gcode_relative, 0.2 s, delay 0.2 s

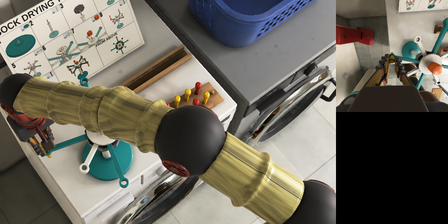R 733 135 263, -1 0 -100, -25 -97 1, 16. Base. Camera 253 343 1496, 22 -35 -91, -78 -62 5

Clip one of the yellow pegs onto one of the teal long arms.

G91 G1 X-1.7 Y-0.2 Z-2.4 A-0.2 B-0.1 C0.0 S28.4
